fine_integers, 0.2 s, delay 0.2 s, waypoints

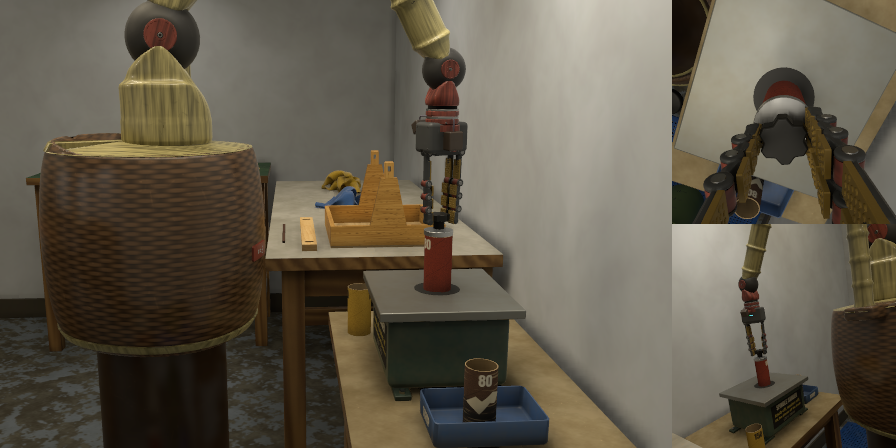R 509 202 325, 0 1 -100, 75 66 0, 37. Base. Camera 596 -1128 574, -21 96 -20, 98 22 0
50940,20166,32519,-13009,-28531,-44,3747,0,0,0

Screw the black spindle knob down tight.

51145,20092,32613,-24449,-19627,134,2999,49,3,-2
